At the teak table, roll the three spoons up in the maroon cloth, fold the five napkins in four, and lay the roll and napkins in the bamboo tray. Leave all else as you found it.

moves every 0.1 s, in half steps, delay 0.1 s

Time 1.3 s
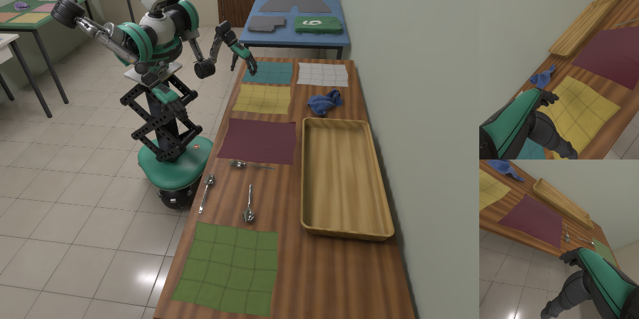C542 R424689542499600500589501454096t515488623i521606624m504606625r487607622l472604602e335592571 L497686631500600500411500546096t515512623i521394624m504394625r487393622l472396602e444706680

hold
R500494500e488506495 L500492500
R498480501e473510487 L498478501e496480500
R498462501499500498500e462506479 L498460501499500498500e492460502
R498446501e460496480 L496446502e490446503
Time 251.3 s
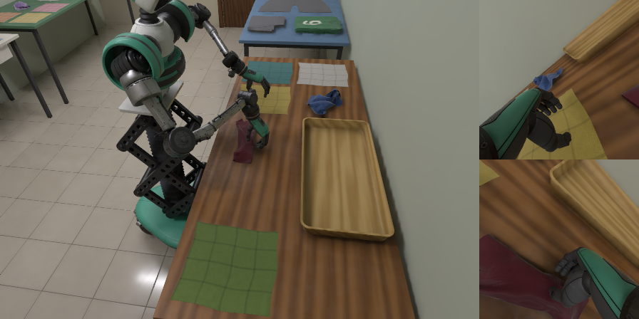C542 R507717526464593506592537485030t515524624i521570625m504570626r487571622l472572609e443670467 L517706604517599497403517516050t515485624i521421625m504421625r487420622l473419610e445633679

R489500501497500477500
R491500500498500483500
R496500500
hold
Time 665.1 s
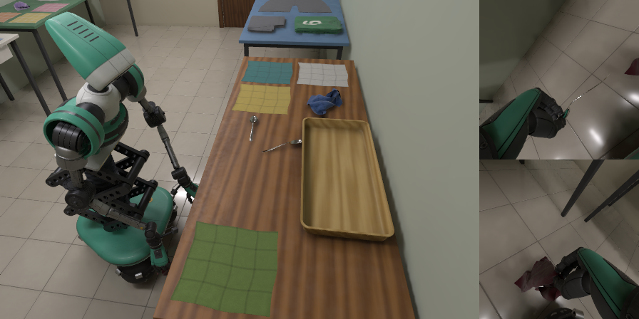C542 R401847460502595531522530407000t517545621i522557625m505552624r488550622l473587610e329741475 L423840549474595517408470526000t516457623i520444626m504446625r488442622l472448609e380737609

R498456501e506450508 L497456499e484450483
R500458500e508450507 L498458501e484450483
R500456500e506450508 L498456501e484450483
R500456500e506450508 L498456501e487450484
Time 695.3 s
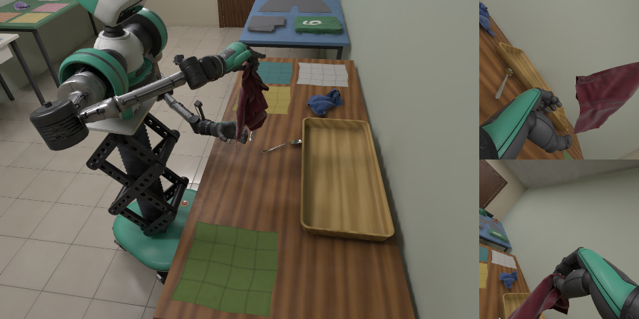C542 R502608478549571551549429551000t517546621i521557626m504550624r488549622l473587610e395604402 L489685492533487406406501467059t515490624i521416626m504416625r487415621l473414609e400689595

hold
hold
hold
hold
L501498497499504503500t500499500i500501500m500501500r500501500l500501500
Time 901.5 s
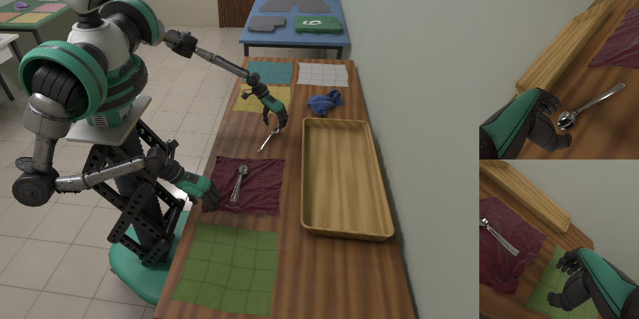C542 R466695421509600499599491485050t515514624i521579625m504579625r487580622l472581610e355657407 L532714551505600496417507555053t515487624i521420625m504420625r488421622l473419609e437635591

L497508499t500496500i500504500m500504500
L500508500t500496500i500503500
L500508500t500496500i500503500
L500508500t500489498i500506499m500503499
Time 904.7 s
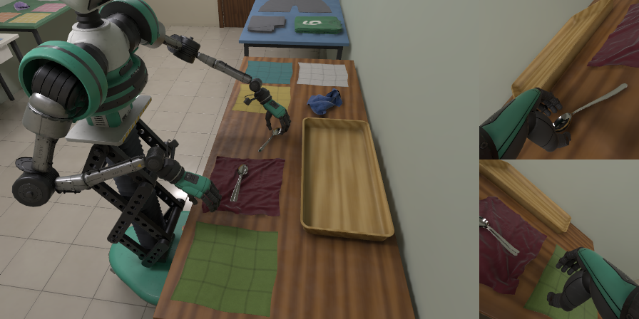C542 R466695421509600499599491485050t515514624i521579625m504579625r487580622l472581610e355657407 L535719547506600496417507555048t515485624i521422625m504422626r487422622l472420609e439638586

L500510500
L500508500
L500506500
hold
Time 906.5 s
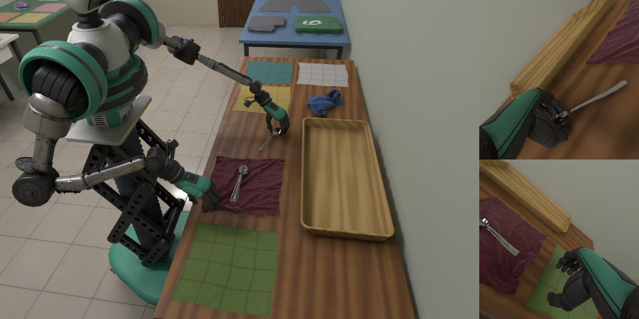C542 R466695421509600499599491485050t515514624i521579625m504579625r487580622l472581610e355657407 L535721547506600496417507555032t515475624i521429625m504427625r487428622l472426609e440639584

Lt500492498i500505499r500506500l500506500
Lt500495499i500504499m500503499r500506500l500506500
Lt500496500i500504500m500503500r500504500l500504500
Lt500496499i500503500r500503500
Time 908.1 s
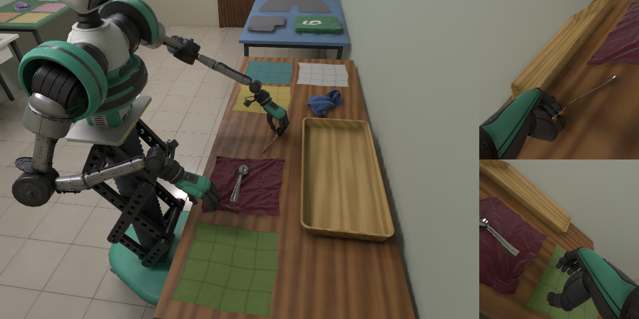C542 R466695421509600499599491485050t515514624i521579625m504579625r487580622l472581610e355657407 L535720547507600495417508555002t517457621i521440624m504441624r488435621l473439609e439639585

L497498499i500511497m500503499
L498498501499500498500l500501500
L500498500t501489496i500511496m500504499l500501500
L500496500499500498500
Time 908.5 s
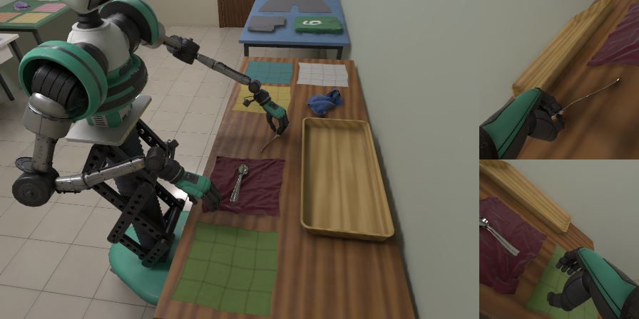C542 R466695421509600499599491485050t515514624i521579625m504579625r487580622l472581610e355657407 L535720547508600495417510555001t516457621i521441625m504441624r488437621l472441609e439639585

L500494500499500498500l500501500
L500496500498500496500t501488495i500511496m500504498l500501500
L500496500
L498492501496500497500
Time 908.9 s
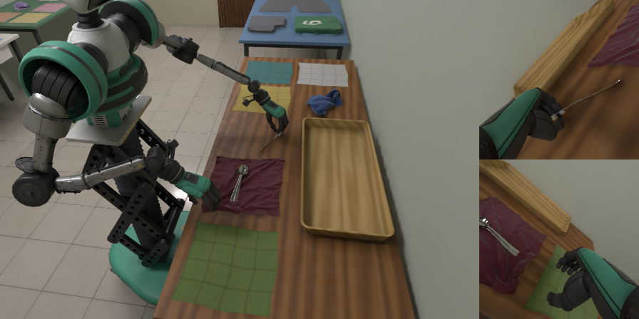C542 R466695421509600499599491485050t515514624i521579625m504579625r487580622l472581610e355657407 L535719547510599494417512555000t516456621i521442624m504441624r488437621l472442609e438639586

L496484500494498497500
L496480500490496494500
L495480498490496494500
L495480498490496494500
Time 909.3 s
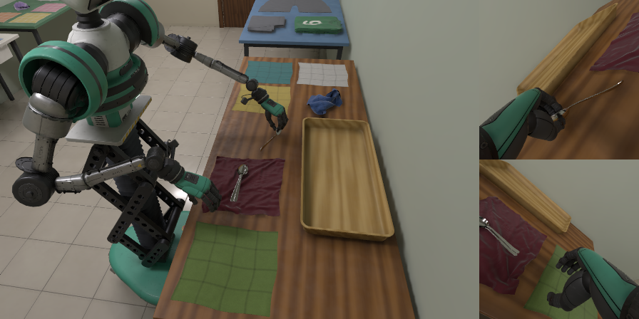C542 R466695421509600499599491485050t515514624i521579625m504579625r487580622l472581610e355657407 L534716547513599490417517553000t516457621i521442624m504442624r488437621l472442609e436638588

L495480498490498494500
L495478498488496495500
L493480499488496495500e487492514
L493480499487496493500e487492514
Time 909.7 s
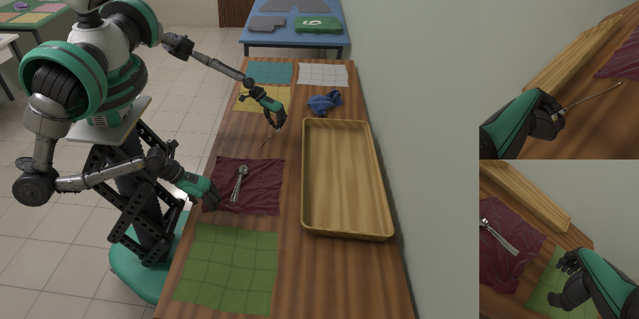C542 R466695421509600499599491485050t515514624i521579625m504579625r487580622l472581610e355657407 L533712547517597483416524549000t516457621i521442624m504442624r488437621l472442609e433638591

L495482498490498494500e485496510
L495480498490496494500
L494480497488496495500
L493480499488496495500
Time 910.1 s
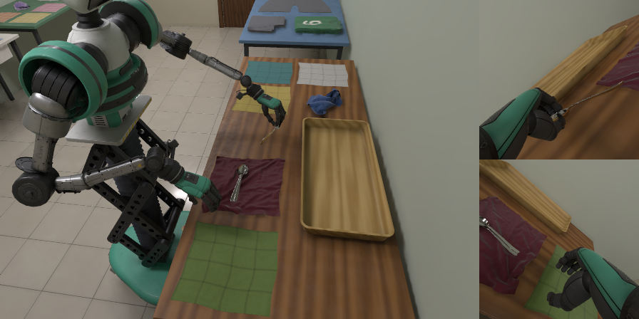C542 R466695421509600499599491485050t515514624i521579625m504579625r487580622l472581610e355657407 L532708546522595477416531545000t516457621i521442624m504442624r488437621l472442609e430636593

L495480498490498494500
L496484500493498495500
hold
L499498498497498499500
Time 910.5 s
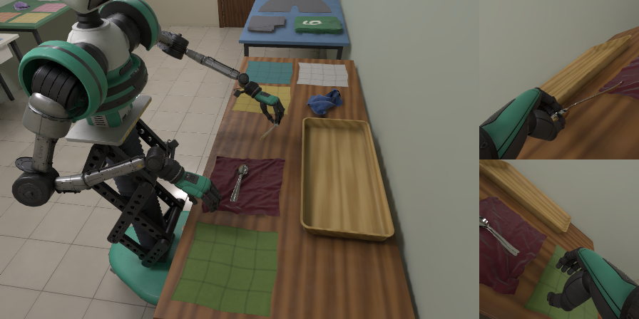C542 R466695421509600499599491485050t515514624i521579625m504579625r487580622l472581610e355657407 L531705546526592471417537542000t516457621i521442624m504442624r488437621l472442609e426637594

Lt502488495i499511496m501504499l500501500
hold
hold
L495500496t501494498i499507497m500502499
L491498491
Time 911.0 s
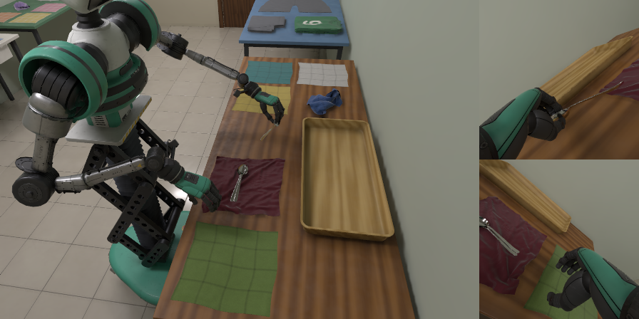C542 R466695421509600499599491485050t515514624i521579625m504579625r487580622l472581610e355657407 L531705545527592471417537541000t516457622i521442624m505442624r488437621l472443609e426637594

L484498483499498498500t501493498
L481498476498498496500t501492497i500507498m500502499r500500501
L479500473500498496500i500506498
L479494464497500495500t501491497e526454520
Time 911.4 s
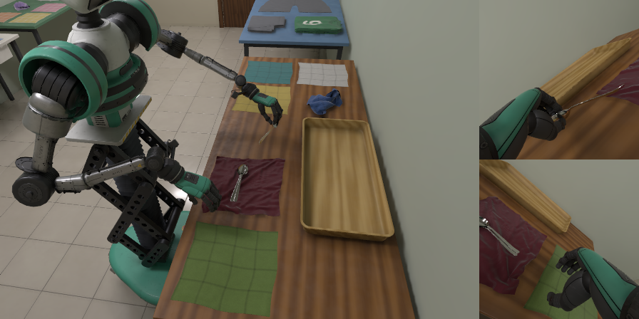C542 R466695421509600499599491485050t515514624i521579625m504579625r487580622l472581610e355657407 L529705542528591470417538540000t516458622i521443624m504442624r488437621l472443609e425636596

L477494465497498495500r500502499e542432523
L470498468499494498500t501490496i499507497m500503499e539436518
L460498458498494496500t502488495i499508497e523462509
L453502448500492496500t502486494i499510497m500504499r500501500e511484503
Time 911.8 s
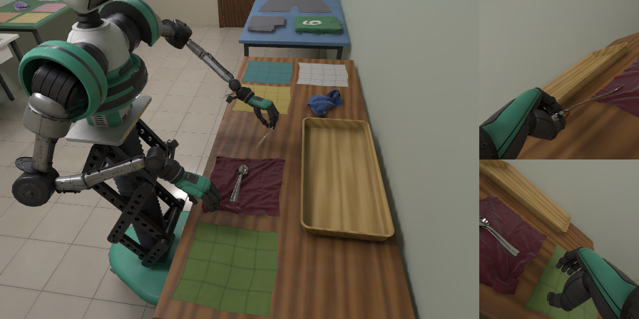C542 R466695421509600499598491485050t515514624i521579625m504579625r487580622l472581610e355657407 L524704536532590470417542538000t516458622i521443624m504442624r488438621l472443609e431625600

L450500443499494494500t502485493i500510496
L451498440499494494500i500511496m500504498l500501500
L451496440496494493500t501488495i500509496
L452496439496492493500t501491497i500508498m500503499
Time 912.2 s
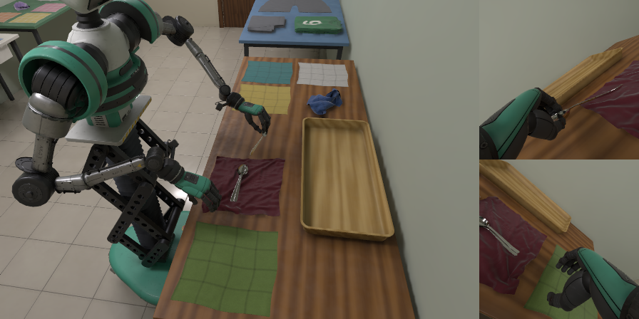C542 R466695421509600499599491485050t515514624i521579625m504579625r487580622l472581610e355657407 L515704525536589471417545534000t517457622i521443624m504443624r488438621l472443609e432624600

L454498438498494492500
L454498438498494492500
L458498441498494492500t501489496i499508497l500501500
L461498448498494492500
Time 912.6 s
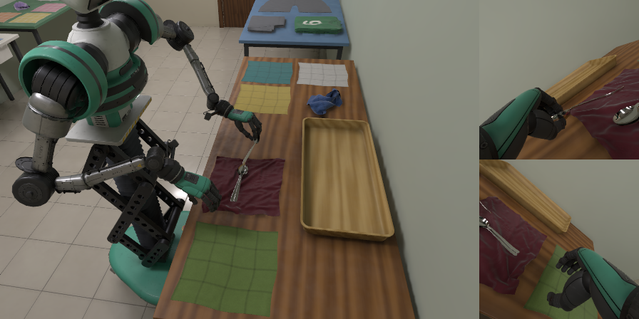C542 R466695421509600499599491485050t515514624i521579625m504579625r487580622l472581610e355657407 L506703513543586472418550529000t517458623i521444625m504443624r488438621l472444609e432629597

L465498451499496494500
L471498457497496495500
L477500460497496495500
L483502468499496494500t501488496m500503499r500499500
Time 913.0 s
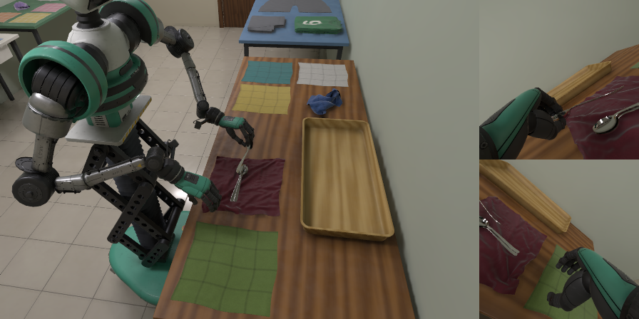C542 R466695421509600499599491485050t515514624i521579625m504579625r487580622l472581610e355657407 L499703503547584472420554525000t516458623i521444625m504443624r488438621l472445609e431635593

L484506470499498494500
L487508471499498494500
L487512471499498494500m500504498r500501500
L487514471499498494500
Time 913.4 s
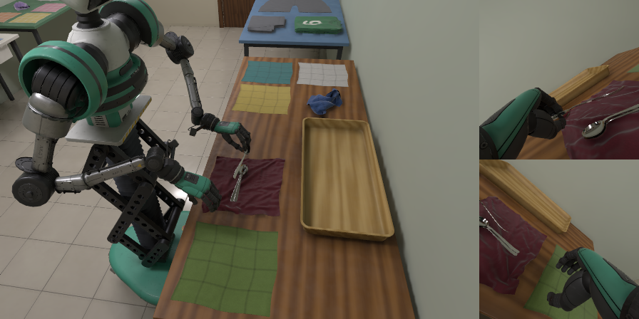C542 R466695421509600499599491485050t515514624i521579625m504579625r487580622l472581610e355657407 L496704497552581473422558523000t516458623i521444625m504443625r488437621l472445609e431641589

L486518473498496496500
L488520472498496496500
L490520476499498494500
L491520478
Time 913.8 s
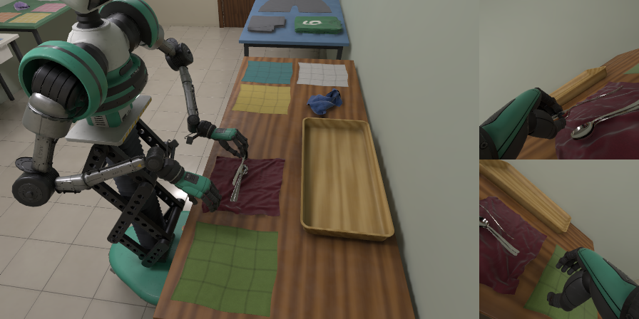C542 R466695421509600499599491485050t515514624i521579625m504579625r487580622l472581610e355657407 L494707491555579473423560521000t516458623i521444625m504443624r488438621l472445609e430646584

L490518481500498496500
L491516482
L493514486498498496500
L497508490
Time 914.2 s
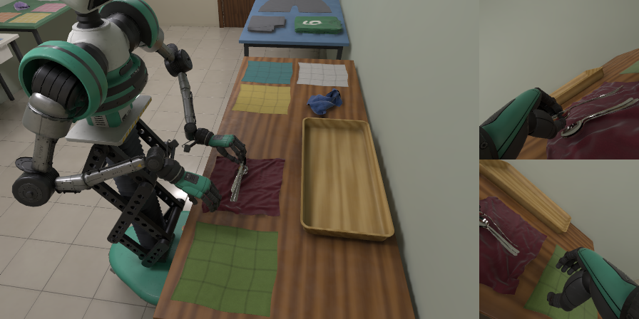C542 R466695421509600499599491485050t515514624i521579625m504579625r487580622l472581610e355657407 L492711487558577474425563520000t516458623i521444625m504443624r488438621l472445609e430651579

L497506495
L499502498
hold
hold
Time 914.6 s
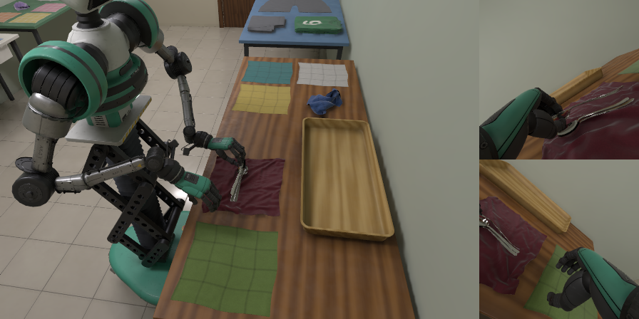C542 R466695421509600499599491485050t515514624i521579625m504579625r487580622l472581610e355657407 L491712485559576473426564519000t516458623i521444625m504443624r488438621l472445609e429652577

L500502500
L500504500
L500506500502500499500
L500508500
L500510500
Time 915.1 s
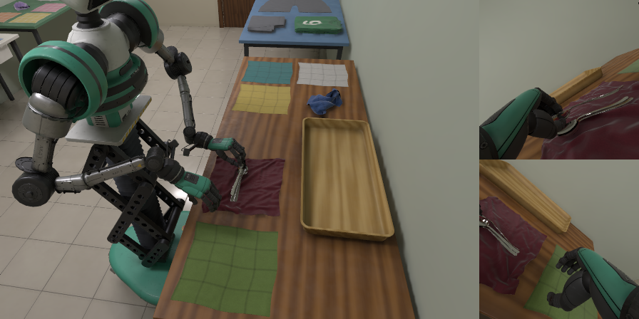C542 R466695421509600499599491485050t515514624i521579625m504579625r487580622l472581610e355657407 L492713485559576474426564519000t516458623i521444625m504443624r488438621l472445609e429652577

L497510499
L497510499
L500510500502500499500
L500508500e506500495
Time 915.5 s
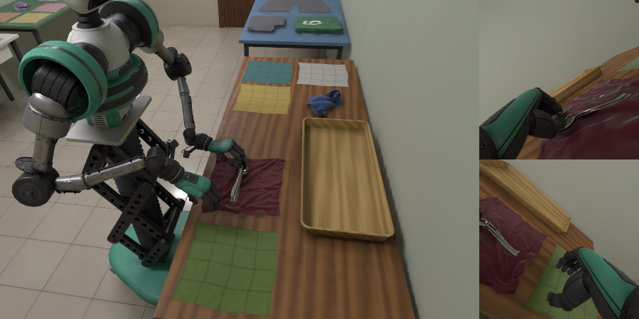C542 R466695421509600499599491485050t515514624i521579625m504579625r487580622l472581610e355657407 L491715485559576474426564520000t516458623i521444625m504443624r488438621l472445609e429653576

L500504500t500490495m501503499r500501500
Lt500492497i500506498m501502500
L500500500501500502500t500495498i500504499m500501500
L498498501t500498500i500501500r500500499
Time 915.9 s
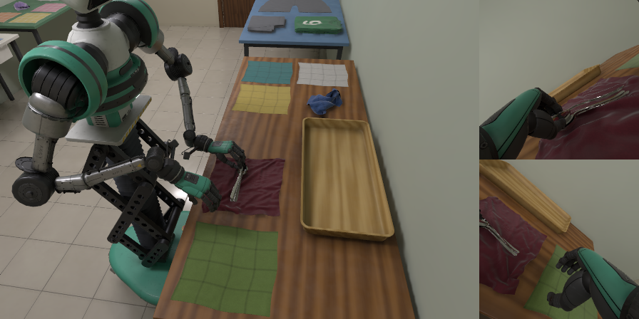C542 R466695421509600499599491485050t515514624i521579625m504579625r487580622l472581610e355657407 L491717485559576475426564520000t516458623i521444625m504443625r488438622l472445609e430653575

L498496501502500504500t501500500i500499500m499499499r500499500l500499500
L498496501502500504500t500501500i500498500r500498500l500498500
L500496500502500504500t500499500i500500499m500500499r500500501l500499500
L500498500502500504500t500499500i500500499m500499500r500499500
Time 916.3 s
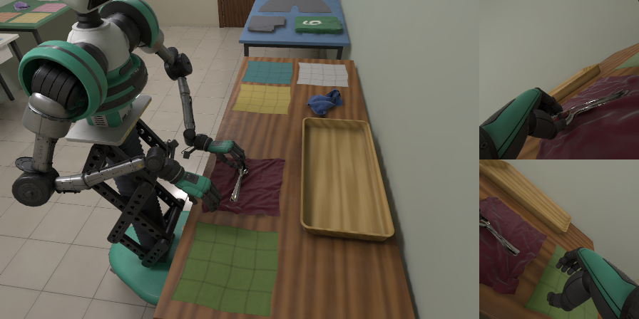C542 R466695421509600499599491485050t515514624i521579625m504579625r487580622l472581610e355657407 L491716485558578475425562521003t516460624i521442625m503442624r488437621l472444609e430653576

L498498501502500504500t500502500i500498500m500497501r500497500l500497500
Lt500504499i500495500r500495500l500496500
L500498500499500503500t500505499m500498500r500496500
Li500498500r500499500l500497500
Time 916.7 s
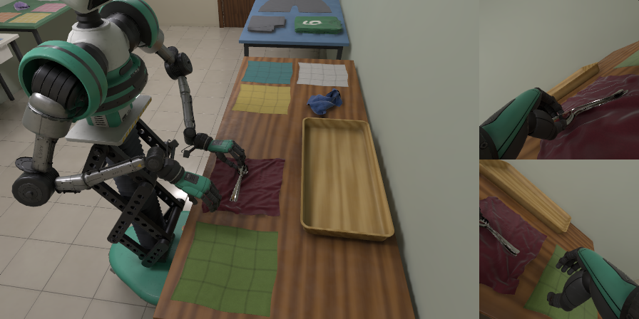C542 R466695421509600499599491485050t515514624i521579625m504579625r487580622l472581610e355657407 L491716486556579476423561522007t516462624i521440625m503440625r488435622l472441609e430652576

L500498500t500503501i500500501r500502500l500497500
Lt499503501m500499500r500504500l500495500
Lt499503501m500499501r500504500
hold
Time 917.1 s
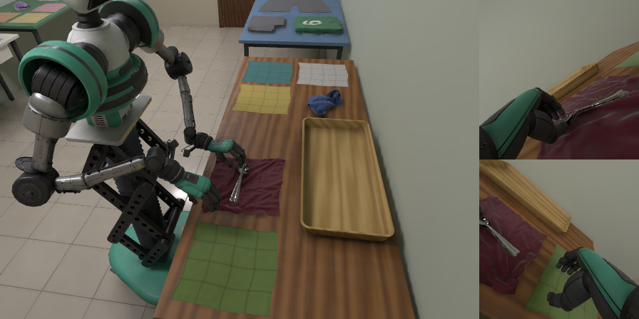C542 R466695421509600499599491485050t515514624i521579625m504579625r487580622l472581610e355657407 L491716485555580476423560521013t516466624i521438626m503439624r488435622l472437609e430652576

Lt500503501i500498500m501498501r500499500l501498500
L500496500t500502500r500499500
L498494501t500503500i500497500m500497500r500498500l500498500
L498490501501500502500m500498500
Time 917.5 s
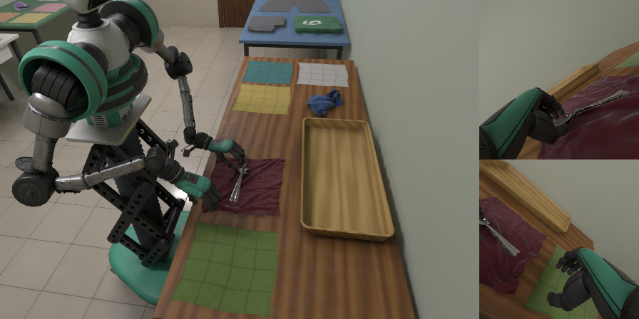C542 R466695421509600499599491485050t515514624i521579625m504579625r487580622l472581610e355657407 L490715485555580476423560521018t515469624i521436626m504437625r488436622l473434609e430652576

L496488502t500503500i500498500m500497500r500498500l500498500
L496486502502502504500r500498500
L495486503t500503500i500498500m500498500r500497500l500498500
L496484502502500504500l500498500
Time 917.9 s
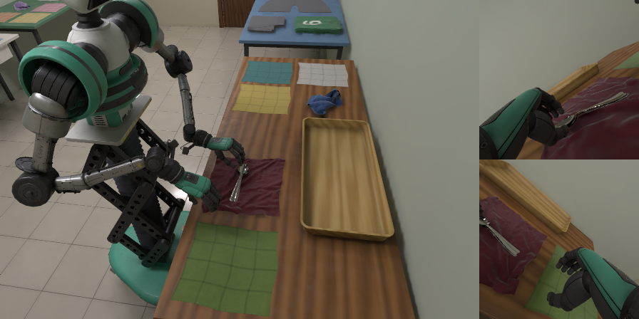C542 R466695421509600499599491485050t515514624i521579625m504579625r487580622l472581610e355657407 L490713486554581476422558523023t515472624i521434626m504434625r488434622l473432609e430651578

L496482505502500504500t500503500i500497500m500497500r500497500l500497500
L493480508503500505500m500498500
L491478514504498507500t500503500i500497500m500497500r500497500l500497500
L490474519503498510500
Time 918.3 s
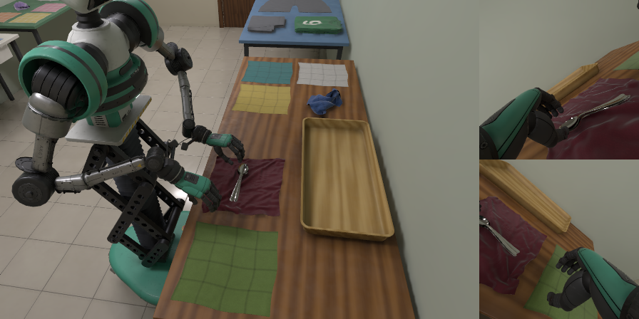C542 R466695421509600499599491485050t515514624i521579625m504579625r487580622l472581610e355657407 L488710487551583477420556523029t515475624i521431626m504431625r488431622l472429609e430649580

L488470524504496512500t500503500i500497500m500497500r500497500l500497500
L488468529506496512500
L486468530507496514500t500503500i500497500m500497500r500497500l500497500
L487468532507496514500
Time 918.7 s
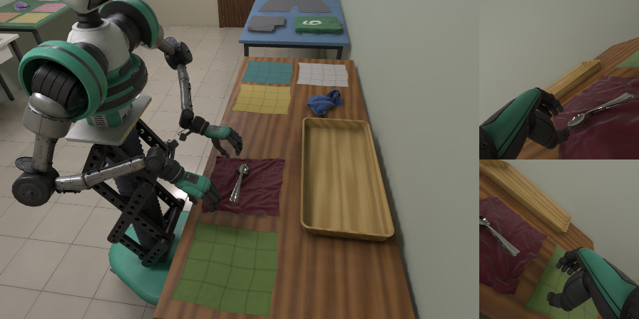C542 R466695421509600499599491485050t515514624i521579625m504579625r487580622l472581610e355657407 L486704492545587482415548523035t515478624i521428626m504428625r488428622l472426609e430645586

L488472529506496512500t500504500i500497500m500497500r500497500l500497500
L491476525506496511500
L492480520505498509500t500504500i500497500m500497500r500497500l500496500
L494486514504498507500
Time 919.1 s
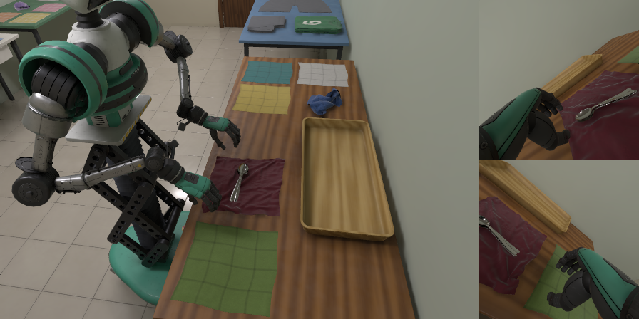C542 R466695421509600499599491485050t515514624i521579625m504579625r487580622l472581610e355657407 L483699498538592486411540522041t515481624i521425626m504425625r488424622l472423609e429639591

L496492509m500498500l500498500
hold
L501498502
hold
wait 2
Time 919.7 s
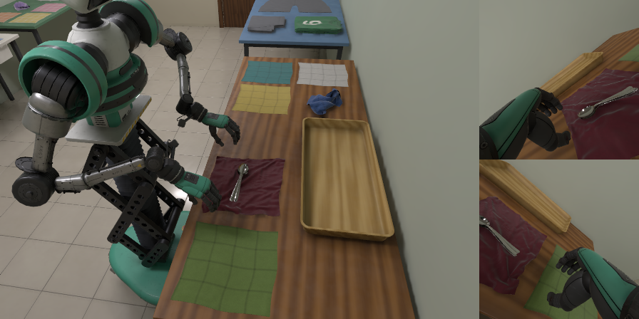C542 R466695421509600499599491485050t515514624i521579625m504579625r487580622l472581610e355657407 L482697500536593488410538522045t515483624i521424626m504423626r488423622l472421609e429637593

L502496495497502499500
L504490487493502495500
L508482476488504490500
L509474466484506486500
L510466459480510483500
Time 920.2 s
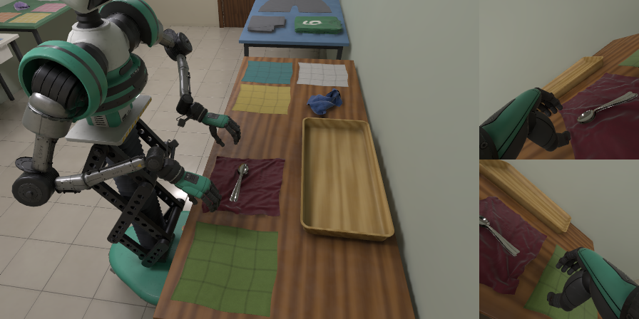C542 R466695421509600499599491485050t515514624i521579625m504579625r487580622l472581610e355657407 L483696497538591483412541522045t515483624i521424626m504423626r488423622l472421609e429638592

L510458450474514480500e489516492
L507452444473516478500e482520491
L501448441472518476500e480524488
L495442439469522476500e480522488
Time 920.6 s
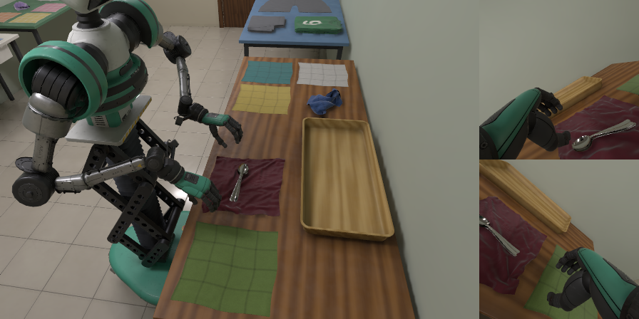C542 R466695421509600499599491485050t515514624i521579625m504579625r487580622l472581610e355657407 L486687487547581466420556521045t515483624i521424626m504423626r488423622l472421609e428641591

L488442438470526473500e477526487
L481444438473528474500e474526484
L471452441477532474500e471528484
L464460444481534476500e468526483
